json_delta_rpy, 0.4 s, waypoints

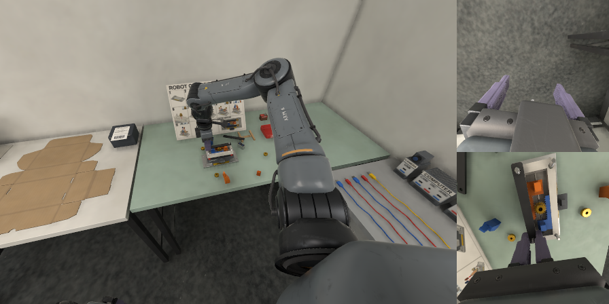R 336 -699 876, -1 -3 -100, -34 94 -3, 15. L 488 -50 775, 0 0 -100, 0 -100 0, 94. Base. Head -84 44. Camera 169 -82 1447, 8 -72 -69, -99 -10 0

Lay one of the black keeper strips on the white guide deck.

{"right": {"position": {"x": 2.0, "y": 1.5, "z": -3.9}, "rotation": {"roll": 0.2, "pitch": 0.1, "yaw": -0.2}, "grip": 0.00}, "left": {"position": {"x": -0.1, "y": 0.9, "z": 0.5}}, "base": {"forward": 0.1, "left": 0.3, "turn_left": 0.1}}
